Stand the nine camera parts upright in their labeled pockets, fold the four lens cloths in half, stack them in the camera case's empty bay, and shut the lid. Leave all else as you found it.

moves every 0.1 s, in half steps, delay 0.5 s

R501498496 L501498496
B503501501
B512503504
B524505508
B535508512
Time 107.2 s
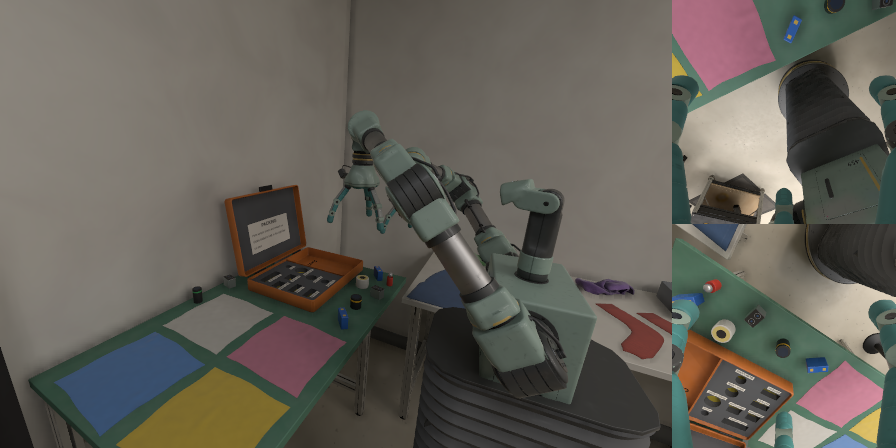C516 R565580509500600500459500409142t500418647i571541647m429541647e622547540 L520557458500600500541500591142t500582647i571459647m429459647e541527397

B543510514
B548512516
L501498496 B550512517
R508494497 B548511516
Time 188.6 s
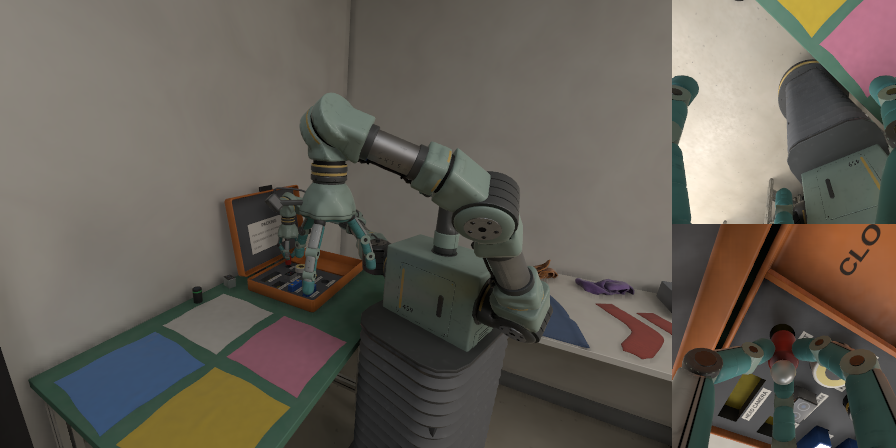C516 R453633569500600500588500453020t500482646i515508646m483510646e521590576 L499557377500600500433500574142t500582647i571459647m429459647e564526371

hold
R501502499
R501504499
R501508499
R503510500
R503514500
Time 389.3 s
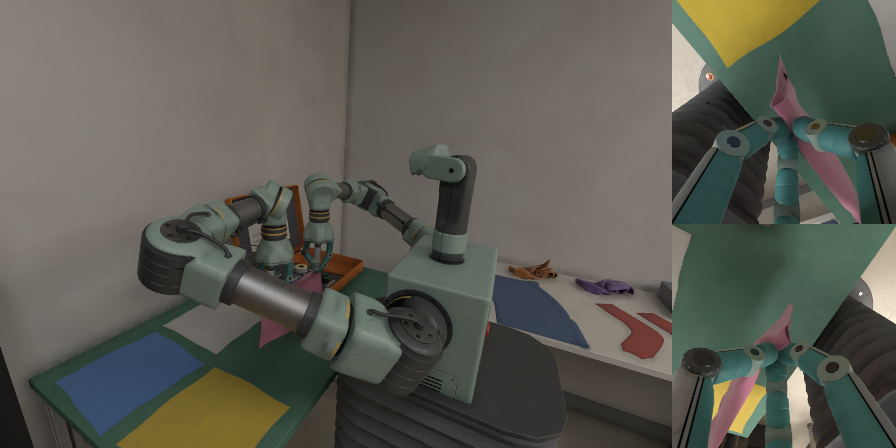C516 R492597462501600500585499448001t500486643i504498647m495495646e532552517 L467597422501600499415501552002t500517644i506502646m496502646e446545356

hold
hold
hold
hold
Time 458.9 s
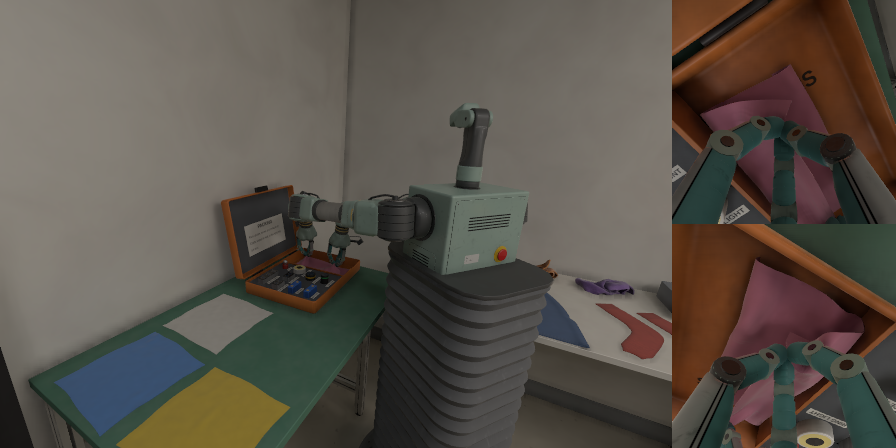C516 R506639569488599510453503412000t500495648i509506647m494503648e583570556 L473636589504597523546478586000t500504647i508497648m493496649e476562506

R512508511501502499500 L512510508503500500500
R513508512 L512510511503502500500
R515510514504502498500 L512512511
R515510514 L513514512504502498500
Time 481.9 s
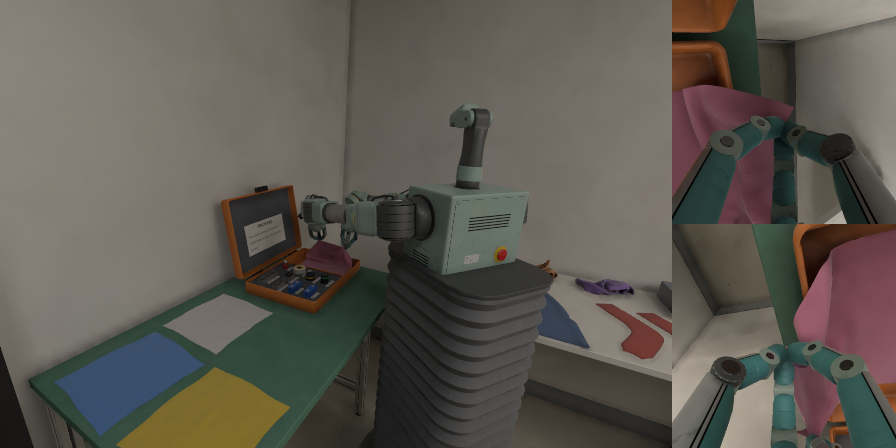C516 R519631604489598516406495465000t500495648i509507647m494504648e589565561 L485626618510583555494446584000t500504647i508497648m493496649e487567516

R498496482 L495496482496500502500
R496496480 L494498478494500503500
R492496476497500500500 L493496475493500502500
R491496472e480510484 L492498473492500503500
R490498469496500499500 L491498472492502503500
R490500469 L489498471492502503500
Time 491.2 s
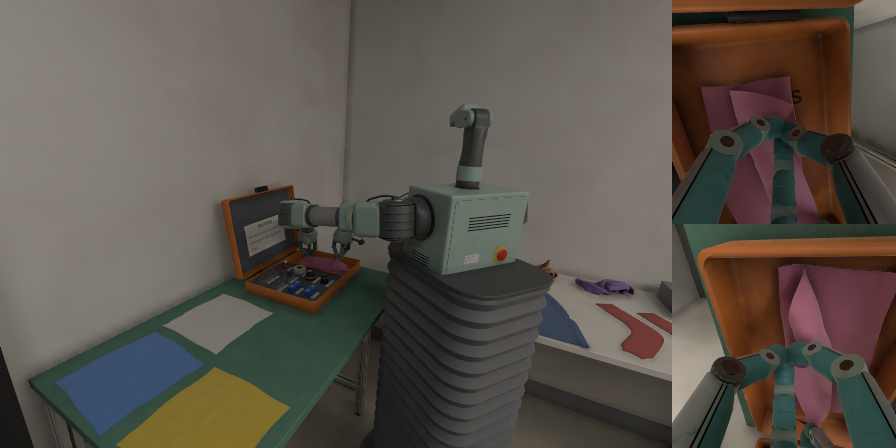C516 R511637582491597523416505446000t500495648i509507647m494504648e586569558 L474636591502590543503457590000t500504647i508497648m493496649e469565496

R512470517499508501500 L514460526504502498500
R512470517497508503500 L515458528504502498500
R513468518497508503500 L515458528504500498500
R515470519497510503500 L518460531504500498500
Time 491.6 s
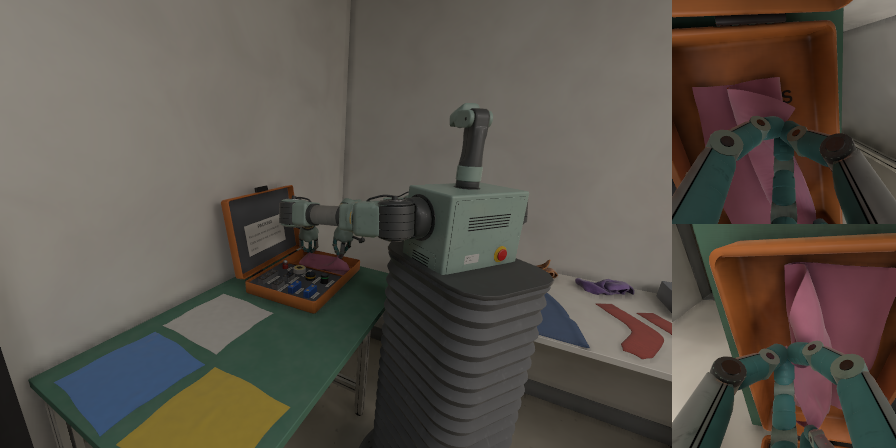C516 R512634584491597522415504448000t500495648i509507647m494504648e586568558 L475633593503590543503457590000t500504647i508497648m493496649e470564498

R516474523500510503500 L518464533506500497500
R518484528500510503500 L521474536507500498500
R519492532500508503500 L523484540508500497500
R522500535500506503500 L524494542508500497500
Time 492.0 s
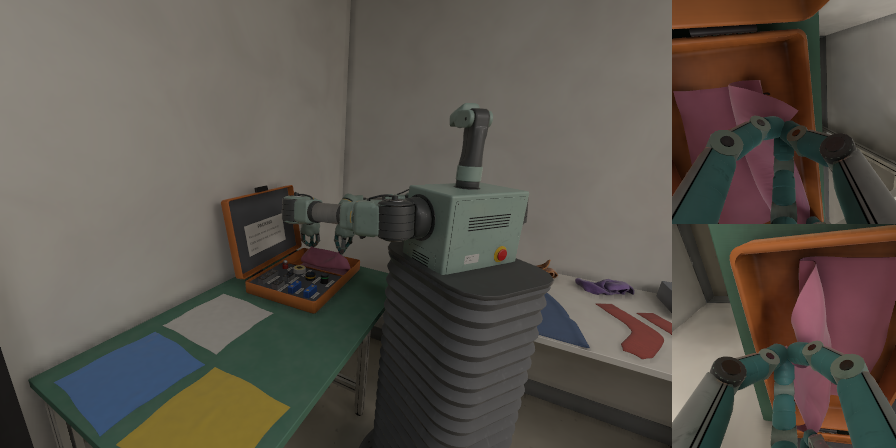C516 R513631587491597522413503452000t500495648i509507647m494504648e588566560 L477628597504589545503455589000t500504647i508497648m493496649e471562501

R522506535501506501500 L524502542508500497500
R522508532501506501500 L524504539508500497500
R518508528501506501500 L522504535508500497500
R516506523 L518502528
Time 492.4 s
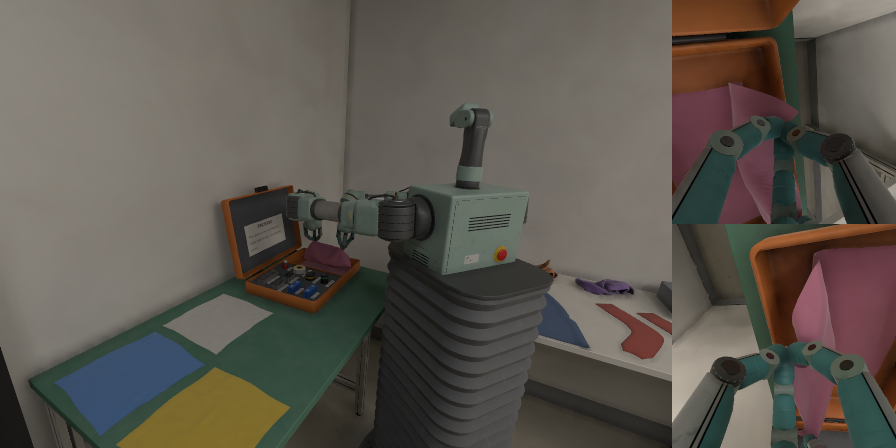C516 R515627591491597522410501457000t500495648i509507647m494504648e589563562 L480622604506587548502451587000t500504647i508497648m493496649e474560504

R513504518500504500500 L513502521506498497500
R512502514 L513500515
R509500508 L510498510
L507496504503500500500
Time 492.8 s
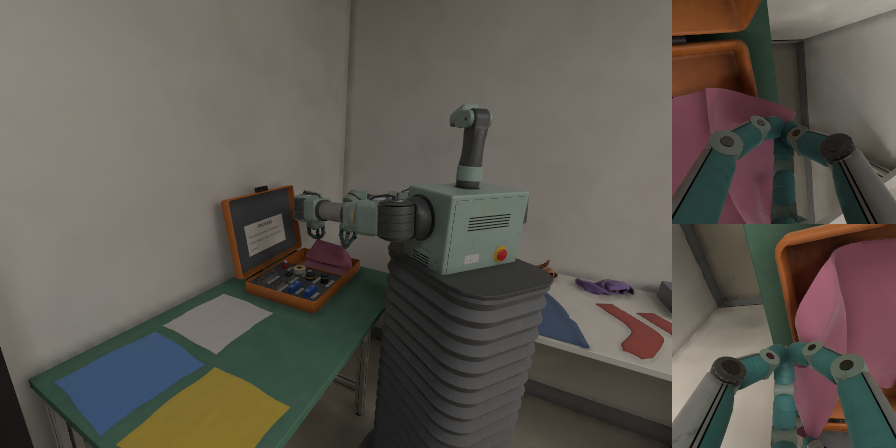C516 R518628598491597522408500461000t500495648i509507647m494504648e591564563 L484622612508585552501447585000t500504647i508497648m493496649e479562509

hold
hold
hold
hold
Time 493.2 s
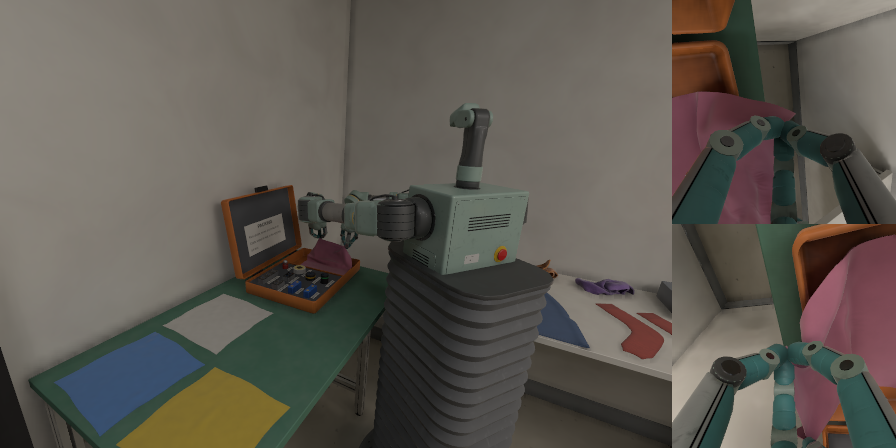C516 R520629601491597522407500463000t500495648i509507647m494504648e592565563 L485623616509583555500445584000t500504647i508497648m493496649e483564513

hold
hold
L505496494
hold
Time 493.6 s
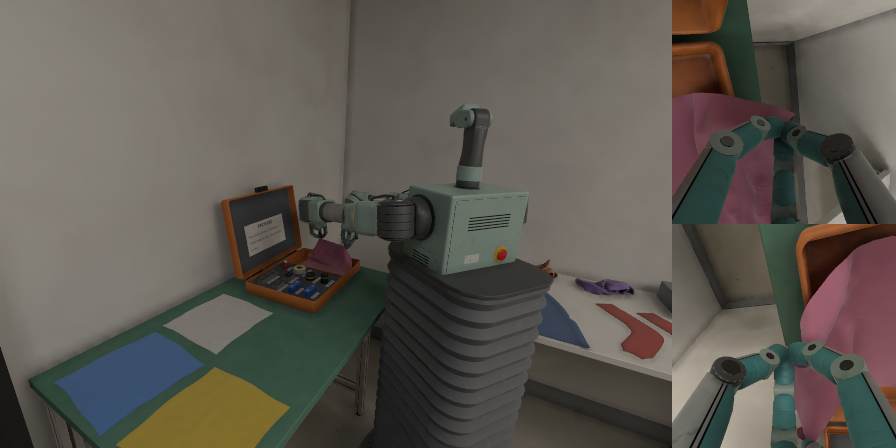C516 R520629602492597522407501463000t500495648i509507647m494504648e592565563 L486623617509583555500444583000t500504647i508497648m493496649e484565513

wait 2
L503498497
R504500498 L504502498
R504502498 L506506497
R506504497 L506510497
R507506498 L506514497
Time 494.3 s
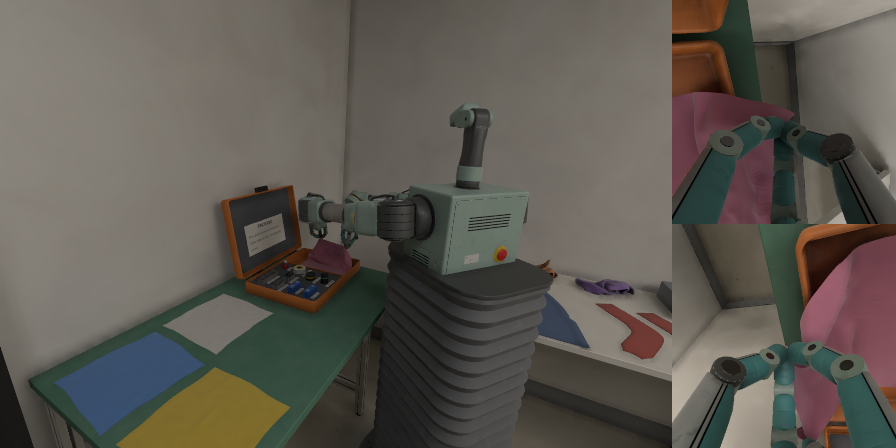C516 R520629602492597522407501463000t500495648i509507647m494504648e592565563 L486623616509583555500444583000t500504647i508497648m493496649e483565513

R507508498 L504516498
R504512498 L504520496
R503512494 L501522493
R500512492 L500522489
R500510489 L498518487
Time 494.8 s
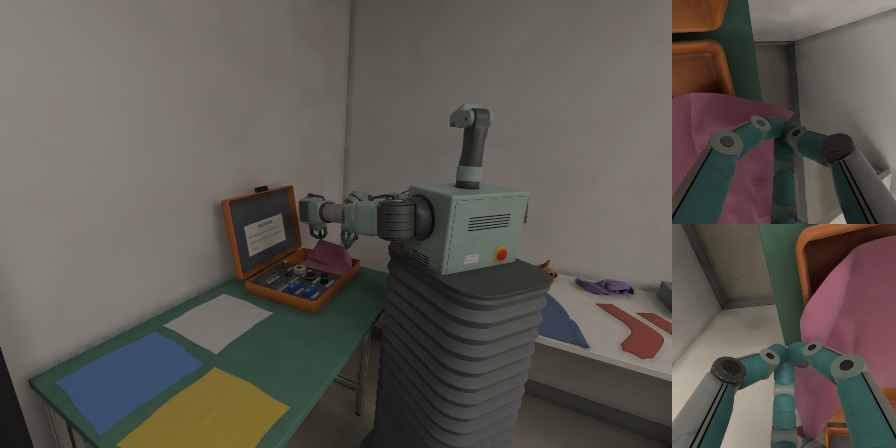C516 R520630602492597522407501463000t500495648i509507647m494504648e591565563 L486624616509583555500444583000t500504647i508497648m493496649e484565513

R500508489 L498514487
R500504489 L500510489
R501502490 L501508490
hold
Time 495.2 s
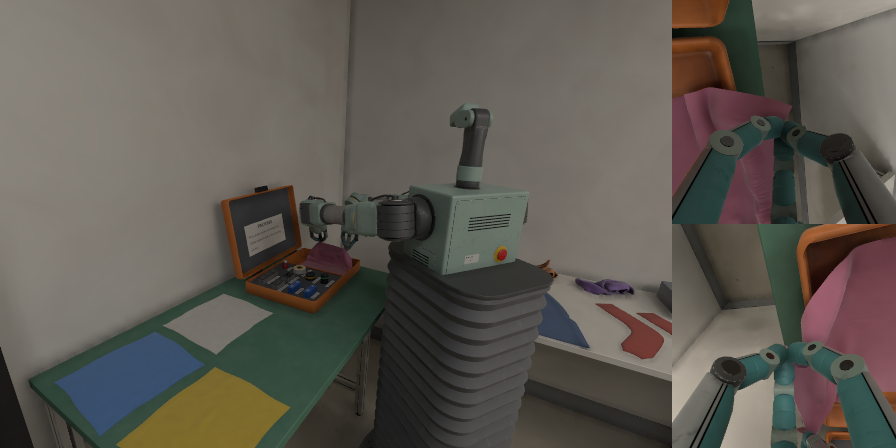C516 R520632602491597522407500463000t500495648i509507647m494504648e591567562 L486628616509583555500444583000t500504647i508497648m493496649e485568513

R504500496
hold
hold
hold
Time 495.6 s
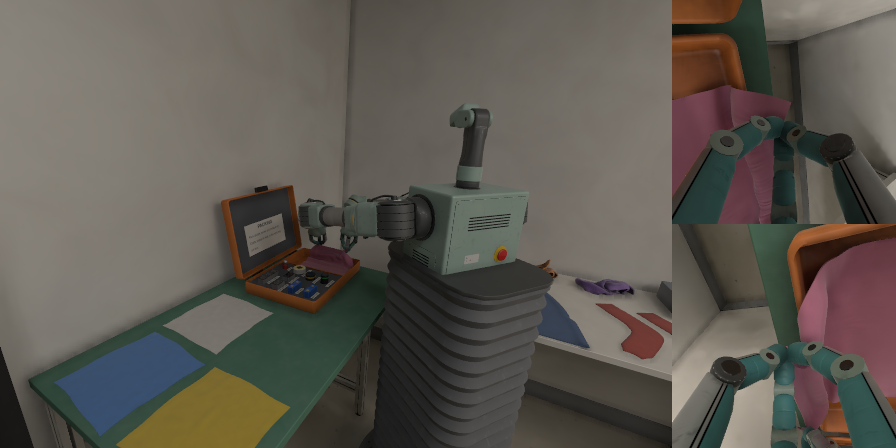C516 R520634600492597522407501463000t500495648i509507647m494504648e591568562 L485632615509583555500444583000t500504647i508497648m493496649e484570512

R504496496 L503496494499500501500
R501496493 L503496491
R501496490 L500496489
R498496487503498500500 L498498485
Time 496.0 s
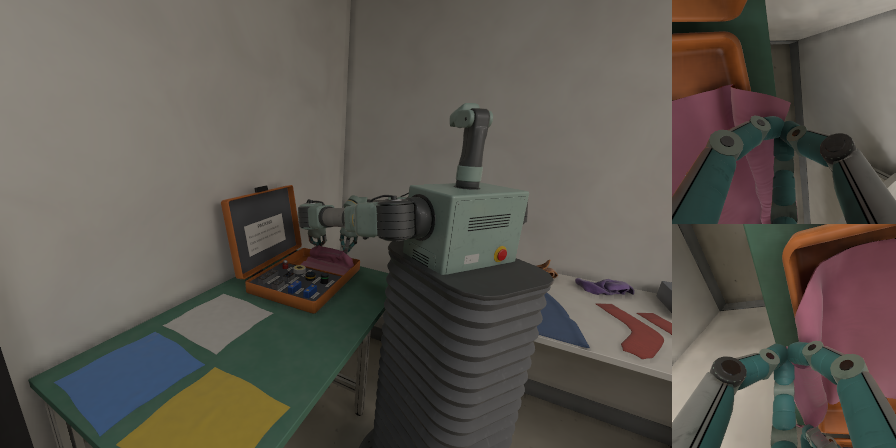C516 R519635600492597522407501463000t500495648i509507647m494504648e591568562 L485633615509583555500444583000t500504647i508497648m493496649e484570512

R498498485 L496498480
R496498480503498497500 L495498476499500501500
R494498478503498497500 L492498473
R493498475503496497500 L491498472497500503500
R493500475503496497500 L490502469
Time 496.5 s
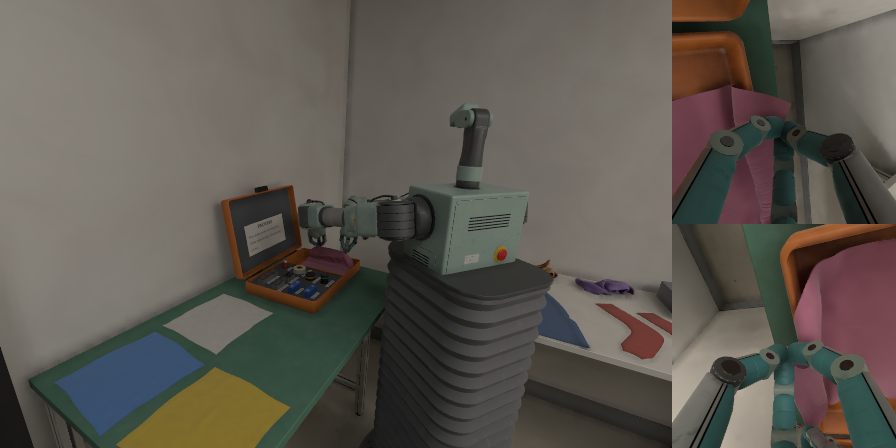C516 R519635599491597522407500463000t500495648i509507647m494504648e590568561 L485633614509583555500445583000t500504647i508497648m493496649e483570512

R493504475503496497500 L492504471496502502500
R493506475 L492508471
R493510475503496500500 L491510472
R493510475 L491512472497500500500
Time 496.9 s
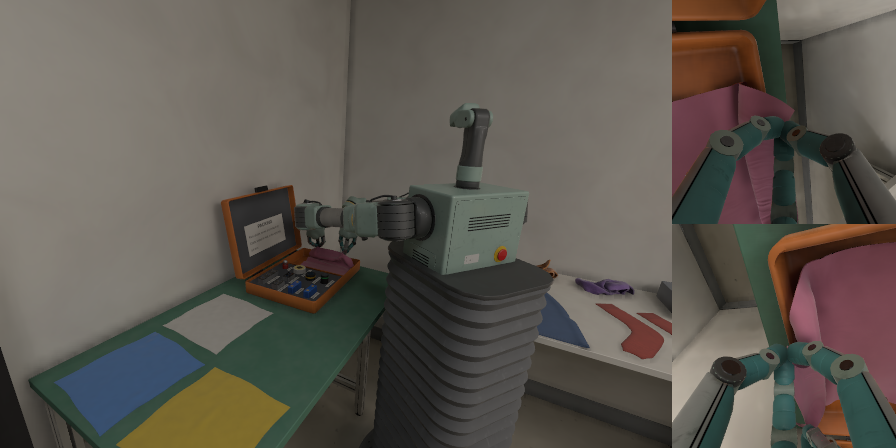C516 R518635597492597524408502461000t500495648i509507647m494504648e589568561 L483633611508583555500445584000t500504647i508497648m493496649e480570509

R494512478503496500500 L492510473497500503500
R494510478 L493510475
R496508480503498500500 L495510476497500503500
R497506483503498500500 L496508480
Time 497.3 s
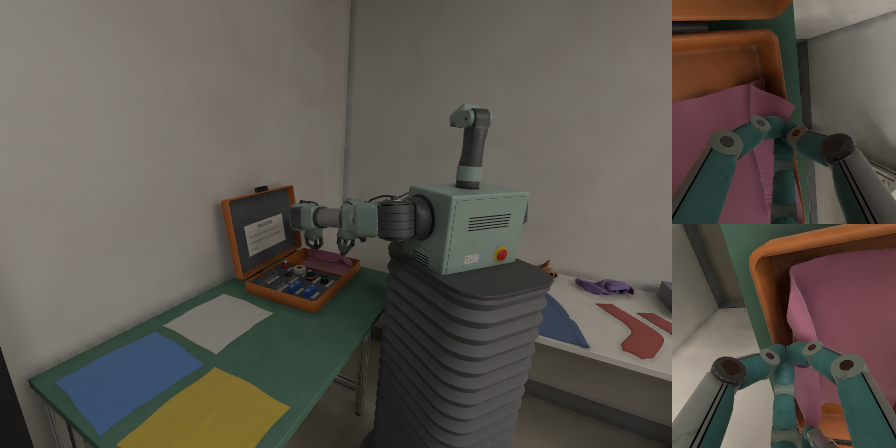C516 R516636593494597525409504460000t500495648i509507647m494504648e588569560 L481634606508584553501447585000t500504647i508497648m493496649e477570505

R498504487 L498506485497500500500
R500504489 L500502489
L500502492
L501498493
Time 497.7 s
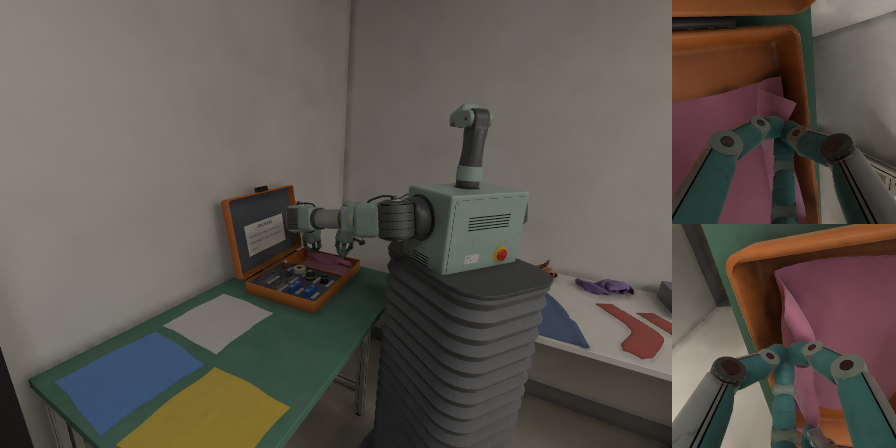C516 R514638590493596526409505458000t500495648i509507647m494504648e587570558 L479637602507585552502448585000t500504647i508497648m493496649e474570502

hold
R503496497
hold
hold
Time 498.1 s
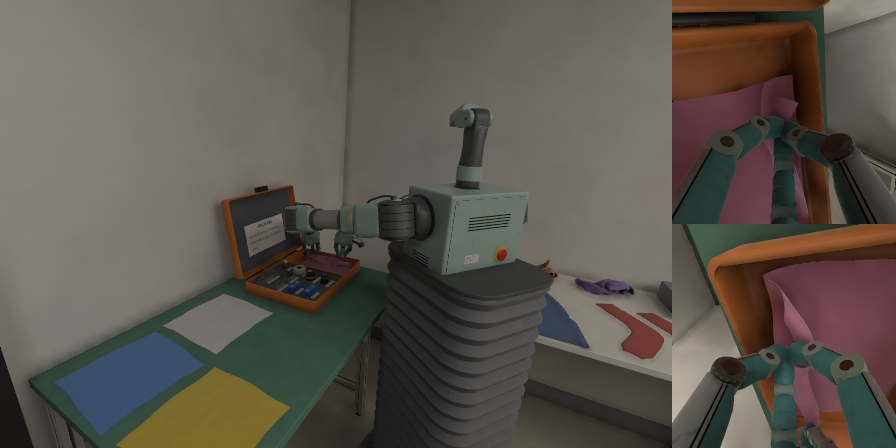C516 R513640587493596527410506457000t500495648i509507647m494504648e586571558 L478638600507586551502449586000t500504647i508497648m493496649e473571501

hold
hold
L503496500
hold
hold
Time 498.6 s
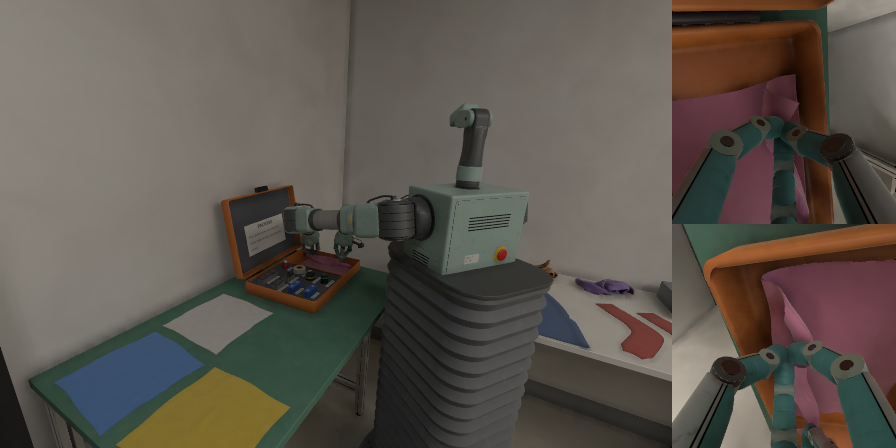C516 R513640587493596527410506457000t500495648i509507647m494504648e586571557 L477639599507586551502449586000t500504647i508497648m493496649e473571500

hold
R504498496 L503498494
R503498494 L501498493
R501500490501498499500 L500500489499500501500
R500500489 L500500486
R498502485 L497502483497500503500
R497502483500498500500 L495502479496500502500
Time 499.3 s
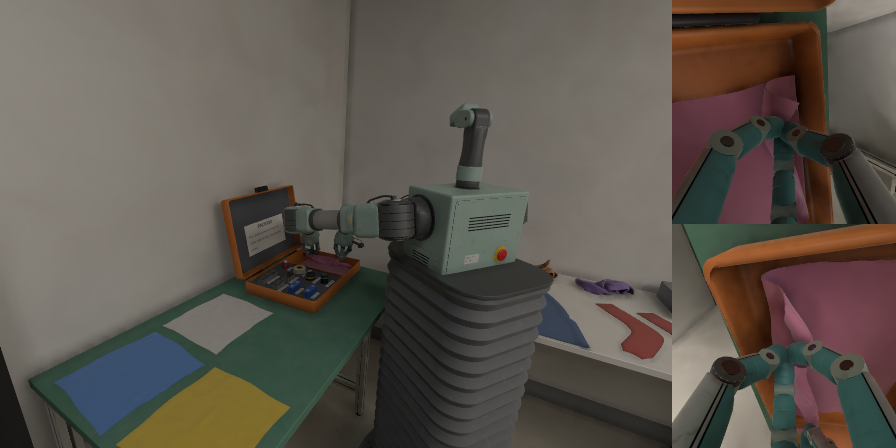C516 R513640587493596527410506457000t500495648i509507647m494504648e586571557 L477639599507586551502449586000t500504647i508497648m493496649e473571500

R494504478 L492504476
R492506476499496501500 L492506473496500502500
R492506476 L492506473496500502500
R495504479 L492506476
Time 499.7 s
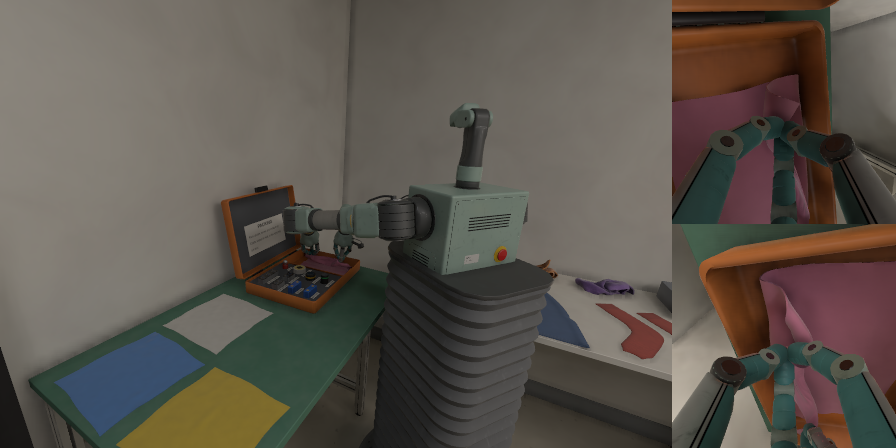C516 R512640586494596528410507457000t500495648i509507647m494504648e585571557 L477639598507586550502450586000t500504647i508497648m493496649e472571500

R498502482500498500500 L496504480496500502500
R498502485 L497502483
R500500489 L498500487
R500500492 L498498490
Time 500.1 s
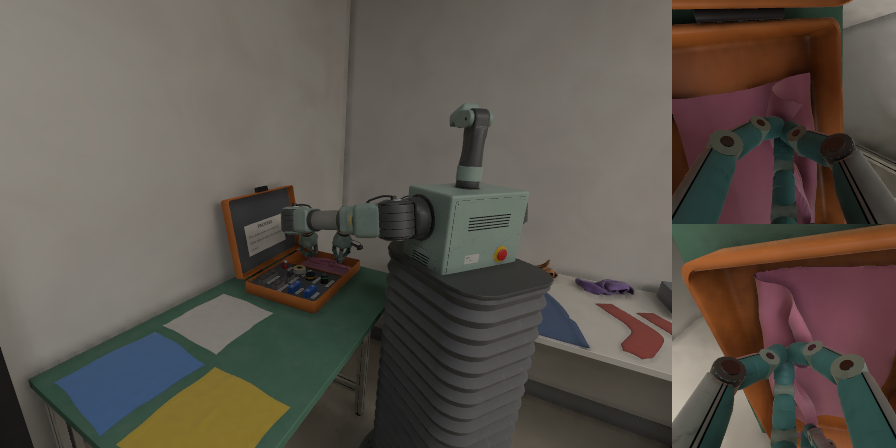C516 R511641583493596528411507455000t500495648i509507647m494504648e584572556 L475640595506587548503451587000t500504647i508497648m493496649e470571497

hold
hold
hold
L503496497
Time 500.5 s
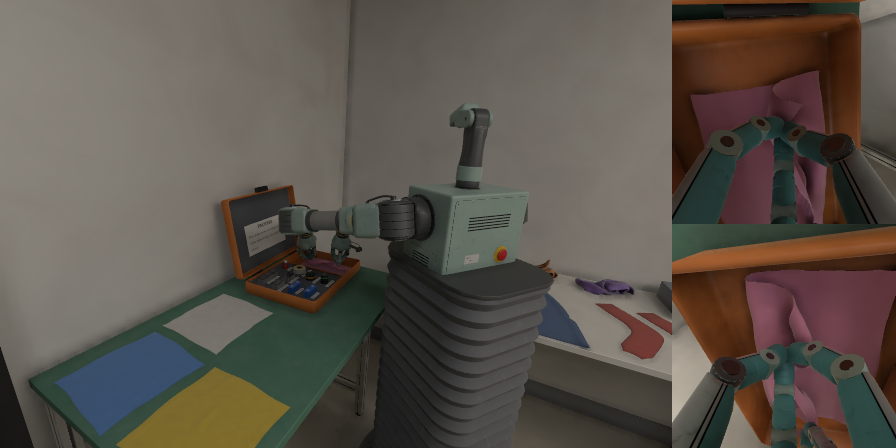C516 R510643580493596527411506454000t500495648i509507647m494504648e583573555 L474642591506588546503453588000t500503647i508497648m493496649e469571496

R504496498500498500500 L503494494499500501500
L501494493
R506496497501496501500 L500492492499500504500
R506496497500496503500 L498492490
R506494497500496503500 L497490489499498504500
R504496498499496501500 L497490489499498504500
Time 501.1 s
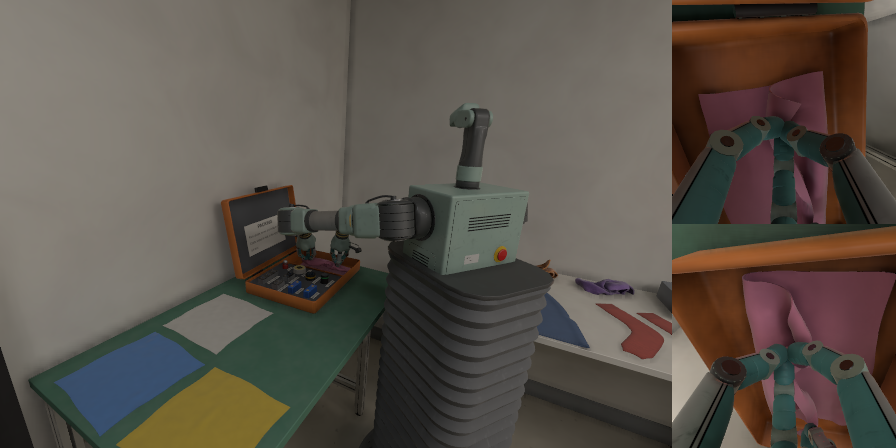C516 R509643579493596527411506454000t500495648i509507647m494504648e583573554 L473642590505589546503454589000t500503647i508497648m493496649e469571495

R504496498500496500500 L498490490
R504496498 L500492492
R504496498500498500500
L501494496499500501500
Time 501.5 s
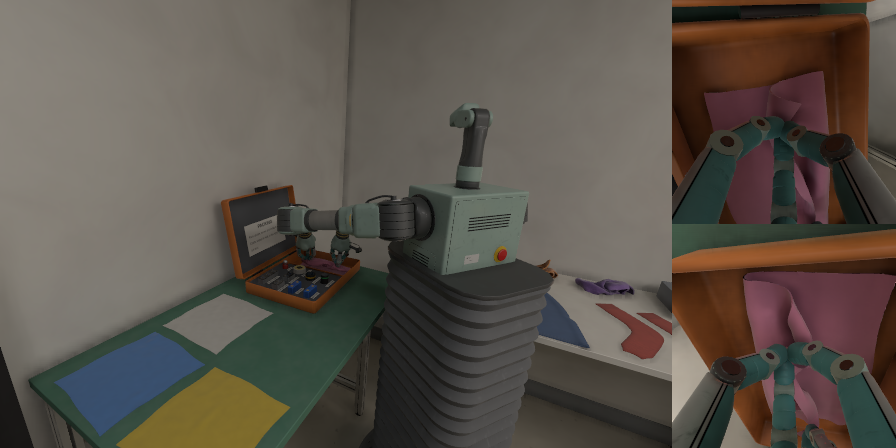C516 R509643579492596527412506453000t500495648i509507647m494504648e583573555 L473642590504589545504454589000t500503647i508497648m493496649e468570494

hold
hold
hold
hold
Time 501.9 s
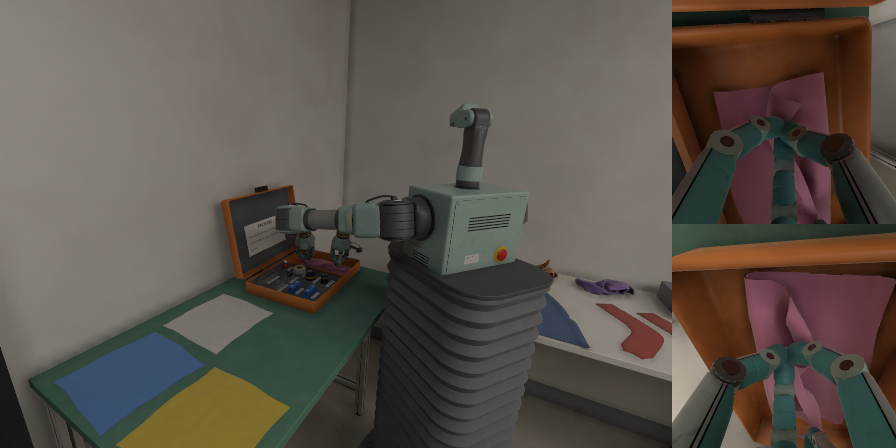C516 R509643579491596527413506450000t500495648i509507647m494504648e584573555 L472641588502589545504455589000t500503647i508497648m493496649e467569493

Rt500513493i485490491m515491490 Lt500488493i483508489m518510488
Rt500505495i492494494m507495493 Lt500496496i490504493m509506492
Rt500492498i502500498m496502498 Lt500511500i502497498m497498497
Rt500488499i508503499m489506499 Lt500516500i508493499m490495498
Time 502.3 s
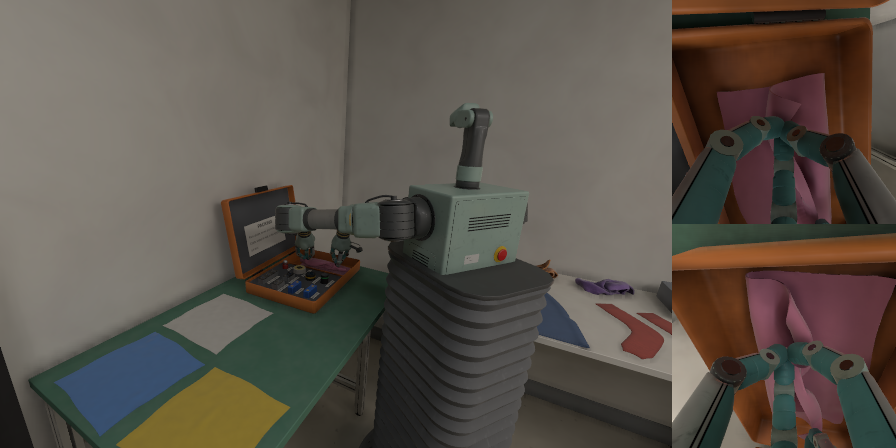C516 R509643579491596527414506450000t500495648i509507647m494504648e584573556 L471640588502590544504456589000t500503647i508497648m493496649e467568493

Rt500485500i509505500m489508500 Lt500513500i509493500m490494500
Rt500491501i507504501m492505501 Lt500507500m492495501
hold
Lt500501500m499499500
hold
Rt500501500
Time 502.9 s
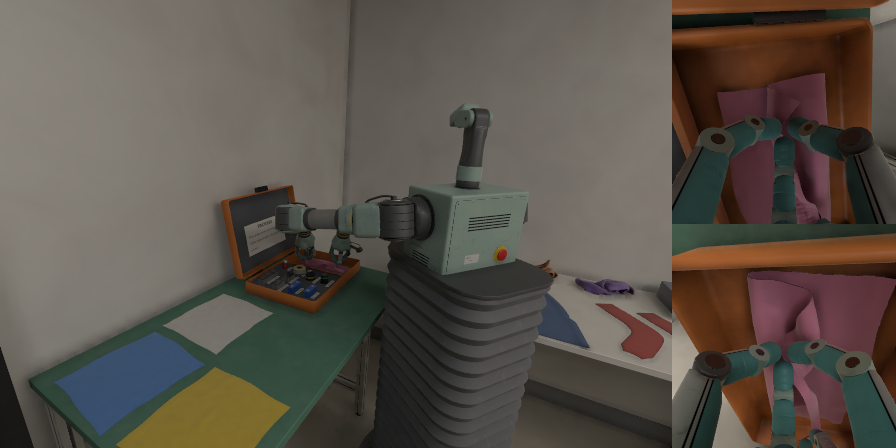C516 R509643579491596527414506450012t500486646i512507646m488506646e584573556 L471640588502590544504456590013t500516647i512493646m488493646e467568493

hold
hold
R503496497
R504492496 L503494497
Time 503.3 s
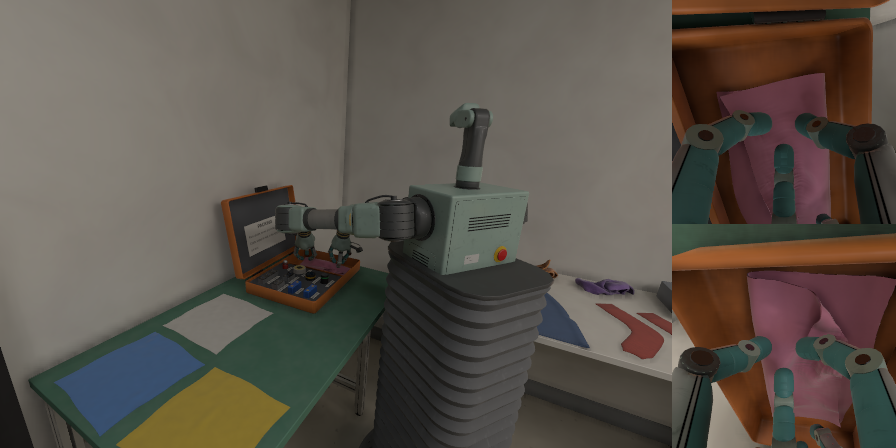C516 R509643579491596527414506450024t500479647i517510646m483510647e584573556 L471640588502590544504456590024t500519647i517490647m483490647e467568493

R504488496 L504490496
R504484496499500501500 L503484494
R501480496 L503480494499500501500
R500476494496500502500 L500478494
R500470494 L500474494496500502500
R501466493496500502500 L500468492496500502500
R501462493496500502500 L500464492496500502500
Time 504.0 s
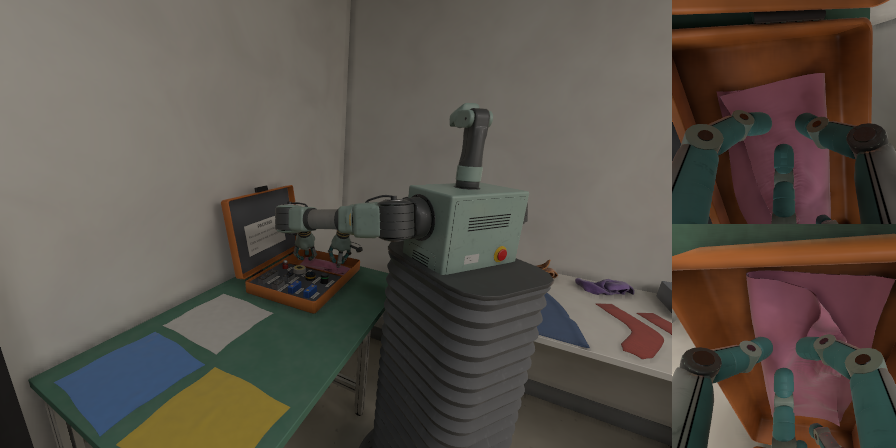C516 R509642579491596527414506450024t500480647i517510646m483510647e584573556 L471640588502590544504456590024t500520647i518490647m483490647e467568493

R500462492496500502500 L500464492496500502500
R500462492496500502500 L500464492496500502500
R500464492496500502500 L500466492496500502500
R501466493 L500470492496500502500
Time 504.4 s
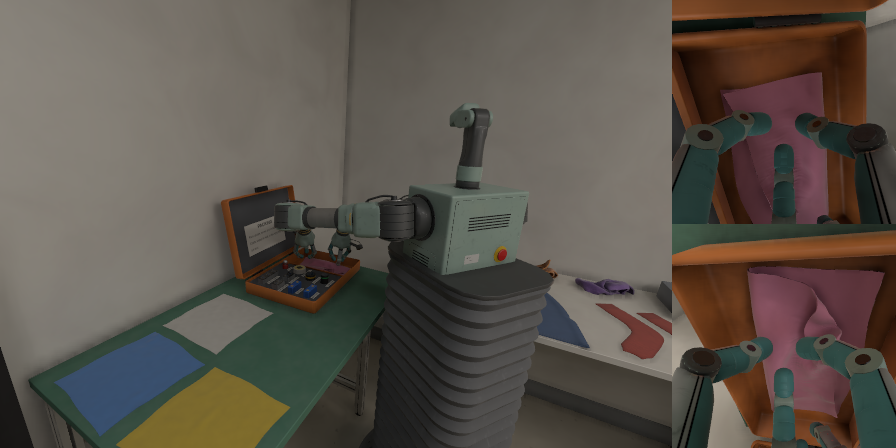C516 R509639578490596525414504450024t500480647i517510646m483510647e584571556 L471637587501590544504456590024t500520647i518490647m483490647e466566492

R501472493497500500500 L500474494496500502500
R503478494497500500500 L503480494
R501484496 L501484496
R503488497 L503488497
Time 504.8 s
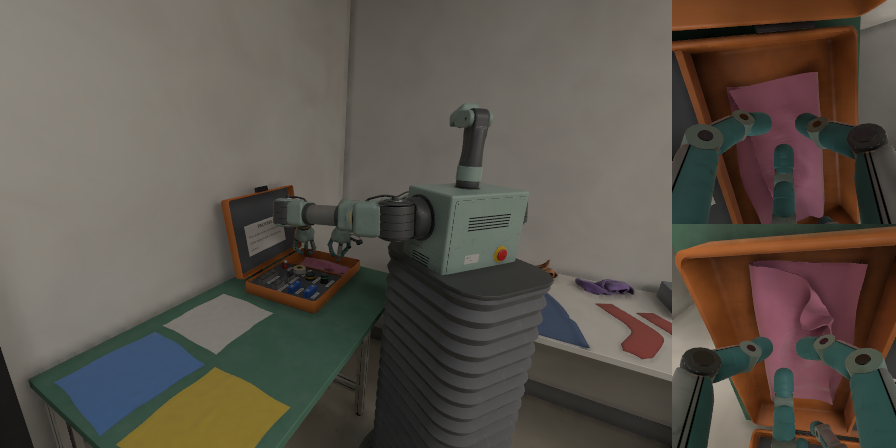C516 R508633577489597523414502450024t500480647i517510646m483510647e585567557 L470632586501591541504459591024t500520647i518490647m483490647e465562492

hold
hold
hold
R501500499499500501500t500502500i499499500m501499500 L506500500497500500500
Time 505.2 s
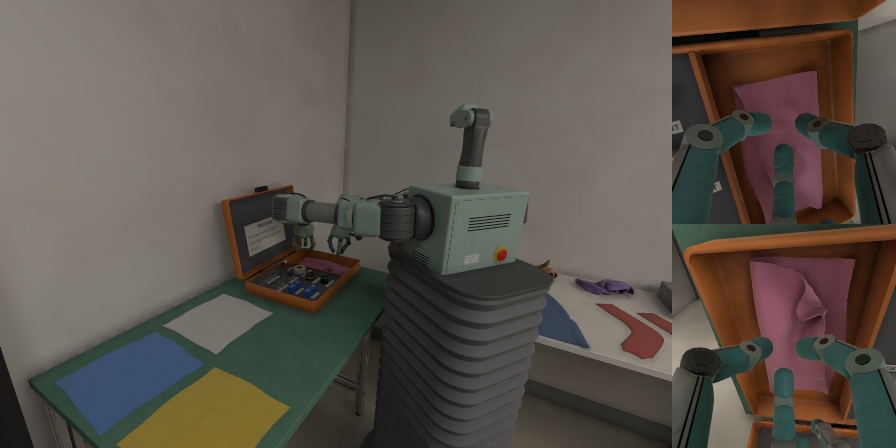C516 R508629576489597521413501450024t500480647i517510646m483510647e585564558 L470628585500592539505461592024t500520647i518490647m483490647e465559492

R500504500497500503500t500506500i496498500m504498500 L507506501
R496512502496502504500 L509512505493500499500
R494516503496502504500t500506500i496498500m505498500 L512520508492500500500
R490522505495504506500t500506500i496497500m505497500 L515526514489500500500
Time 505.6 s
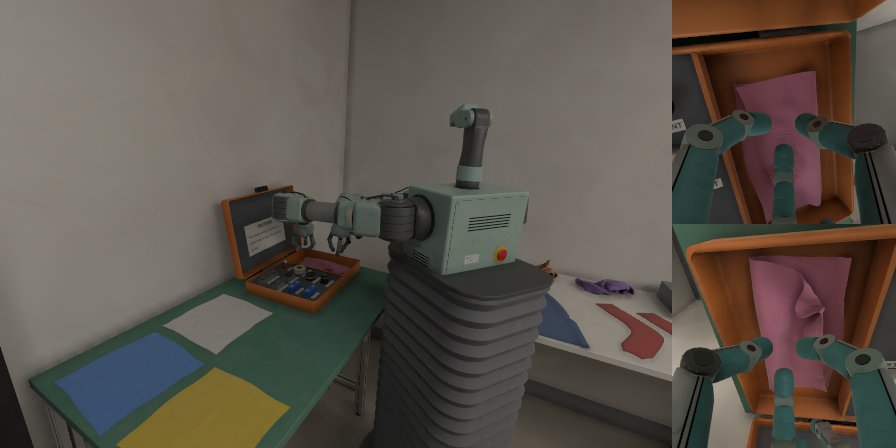C516 R508628576489597520414501450024t500480647i517510646m483510647e585564558 L470627585500592539505461592024t500520647i518490647m483490647e465559492

R487526505493504507500t500506500i496497500 L518532516486500500500
R485534508492506509500t500506500i496497500m505497500 L520538519484500499500
R483540509490506510500t500505500i496498500m505497500 L522546520483500501500
R482546511490506510500i496498500m505497500 L519552518484500499500
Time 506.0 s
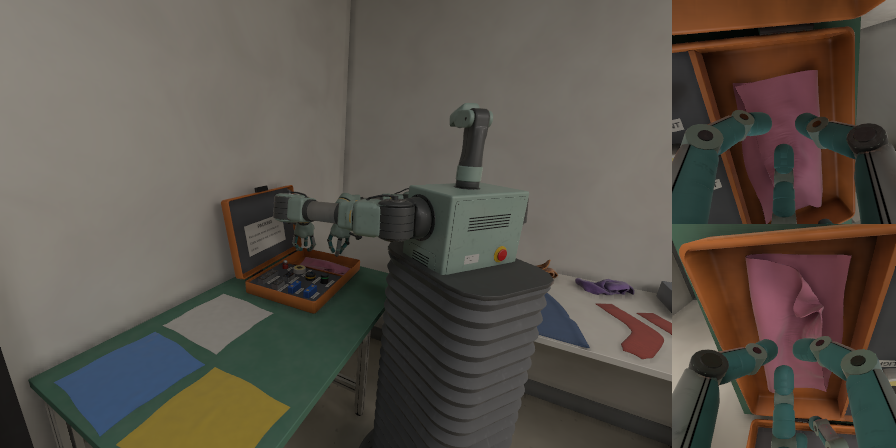C516 R507629576488597519413499450017t500485647i515509646m485508647e585565558 L470628585500593537504463593024t500520647i518490647m483490647e466559493

R483550506490506510500i495497500m505497499 L518552516486500500500
R489548503493506510500t500502499i495497500 L513548509
R494544500496506510500t500506497i495497497m506496496 L510544504
R500538500497506509500t500506497 L504534498
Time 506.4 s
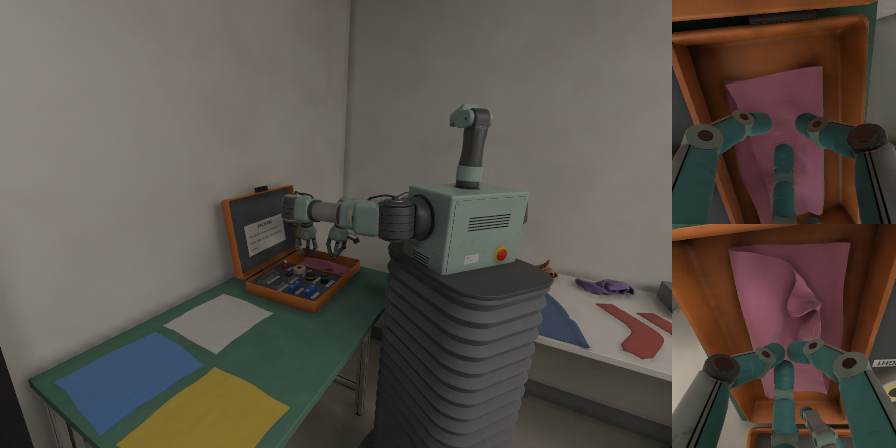C516 R504633577485598516412494452005t500492647i510506647m490506647e583569556 L472633588501595530505470595024t500520647i518490647m483490647e471561501

R501528499497504506500 L503528497
R503520497499502504500i495497497m506496497 L503518497
R504510496 L503512497
R504504496
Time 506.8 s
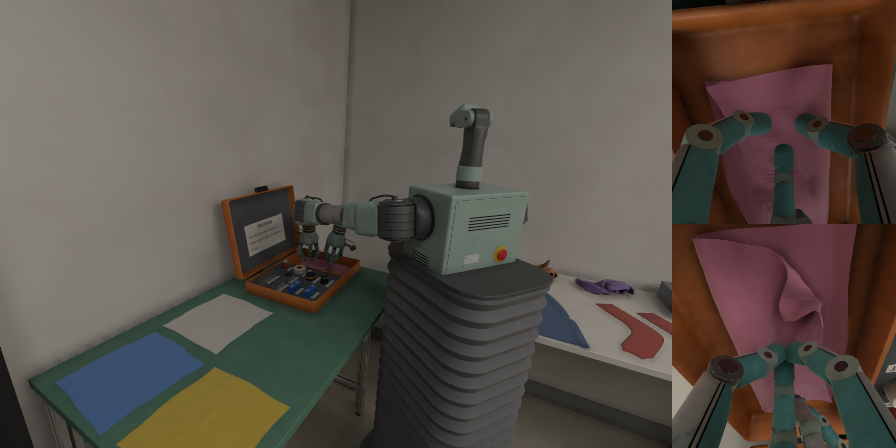C516 R500643579479597510411486456000t500493648i507504648m493504648e580574551 L475644591501598521505479598024t500520647i518490647m483490647e480566509

Rt500508497i493495496m509495496
Rt500512494i488493492m514492491
R506496497t500514492i485491490m516490489
hold
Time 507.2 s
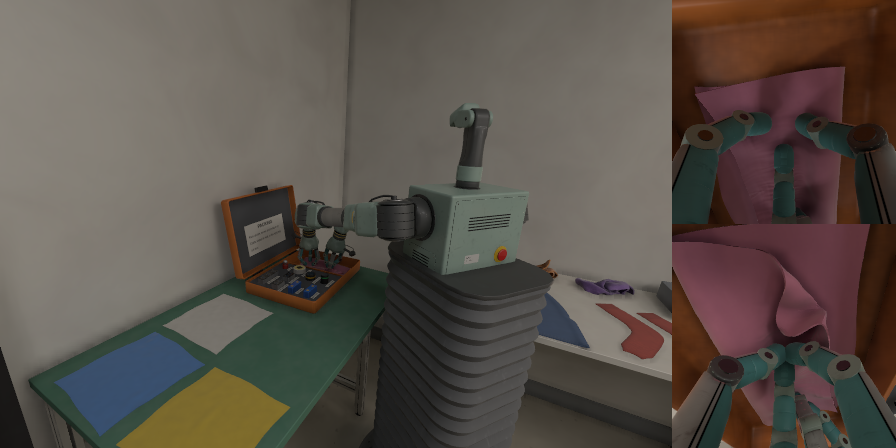C516 R500648579476597509411482459000t500494647i507505647m493504647e579578549 L475649591501598521505479598024t500520647i518490647m483490647e482570511

Rt500513493
Li499500500
hold
R507496496
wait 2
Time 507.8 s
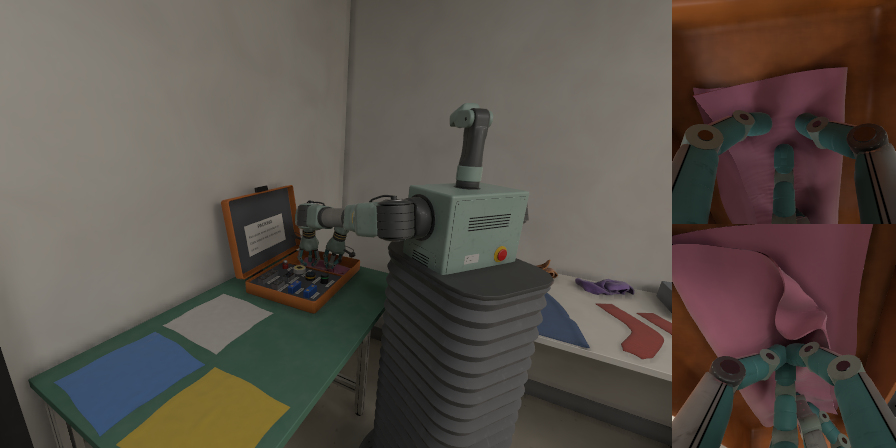C516 R500649579476597510411482459000t500496647i507505647m494505647e580579549 L475650591501598522505478598024t500520647i517490647m483490647e483571511

hold
R507496496499502501500 Li501500500
R508496494497500500500
R510496493
R511494491496500499500
R511494488493500499500
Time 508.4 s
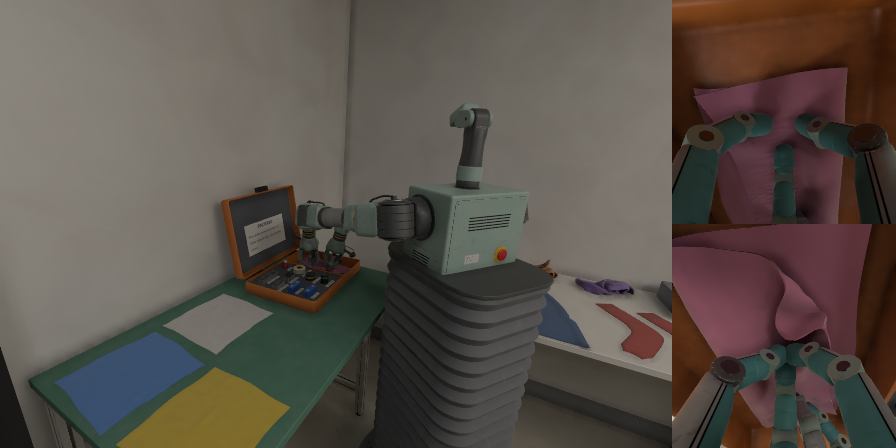C516 R500649579476597510411482458000t500496647i506505647m494505647e580579550 L475650591501598521505479598023t500520647i517490647m483490647e483571511

R514494485491500497500
R516496482491500497500
R518496481491500497500
R518496481490500499500
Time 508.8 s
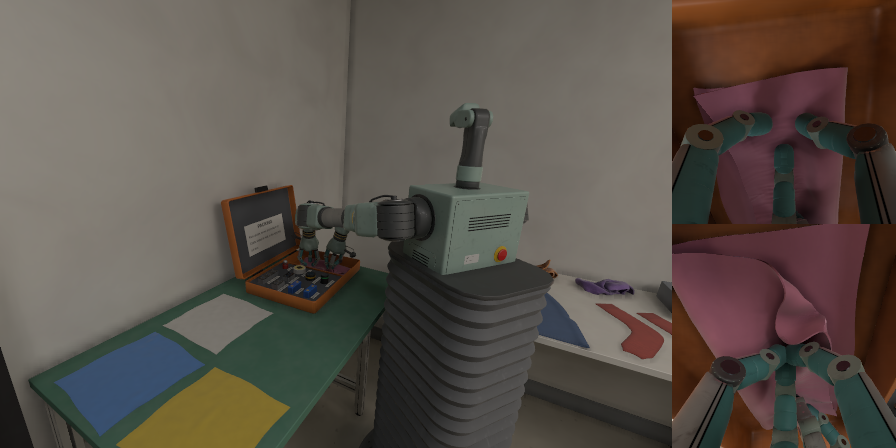C516 R500649578476597509411482459000t500496647i506505647m494505647e581579550 L475650591501598521505478598024t500520647i517490647m483490647e483571511

R516496480489498498500
R516496480489498498500
R516496477490498496500
R518496478490498496500
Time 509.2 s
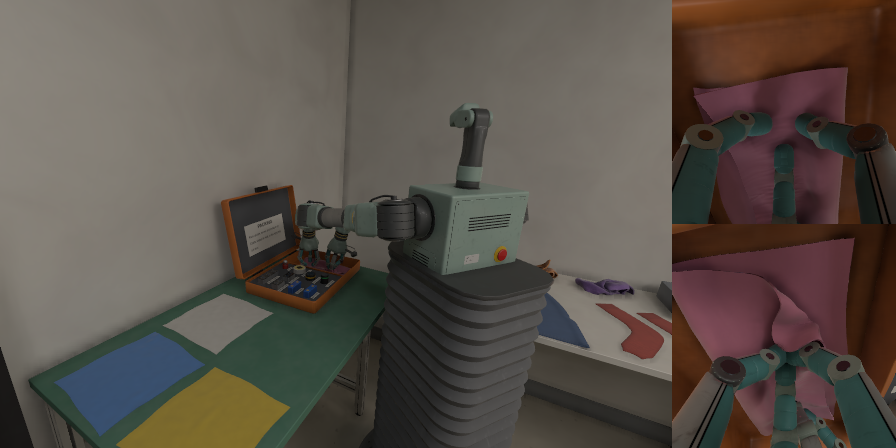C516 R502649576478597504410481460000t500496647i506505647m494505647e581579551 L475650591501598522505478598024t500520647i517490647m483490647e483571511

R515496478490498496500
R515496478490498496500
R513496477491496497500
R513496477491496497500
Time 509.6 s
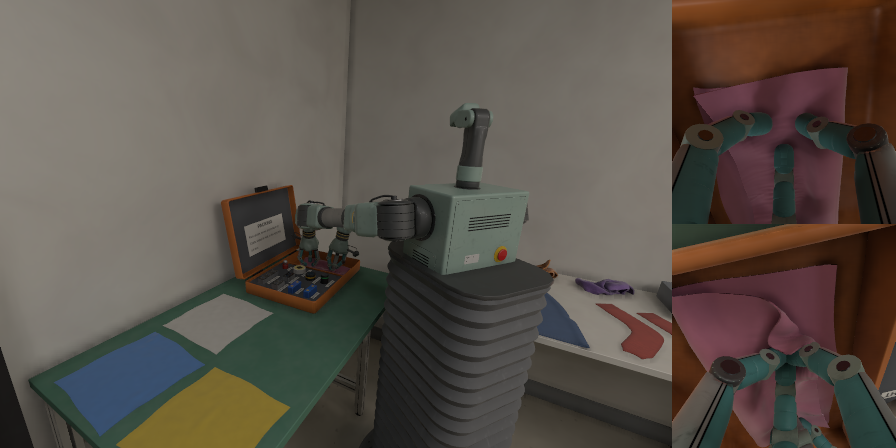C516 R504649573479598498410480460000t500496647i506505647m494505647e583580552 L475650591501598521505479598024t500520647i517490647m483490647e483571511

R515498478491496497500
R513496480491496497500
R513496480491496497500 Lm501500500
R512496478491496497500
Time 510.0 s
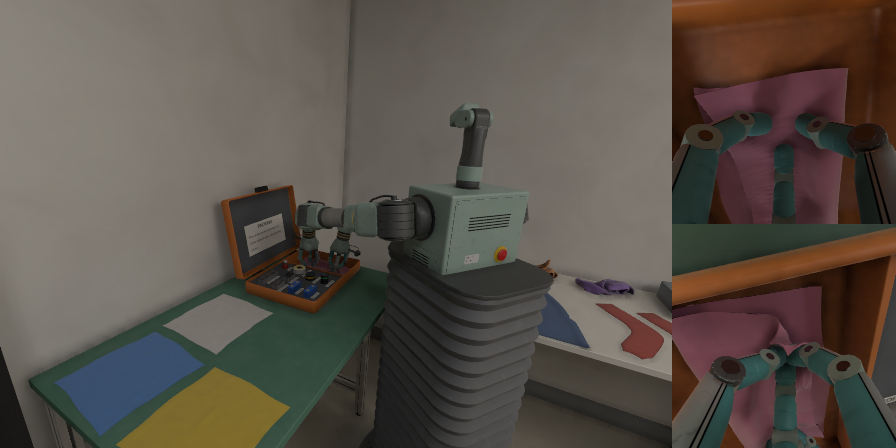C516 R506649569481598492410480461000t500496647i506505647m494505647e584580553 L475650591501598521505478598024t500520647i517490647m483490647e483571511

R511498480491498497500
R509498484493498499500
R509496487 Lm500499500
R507496490496498499500
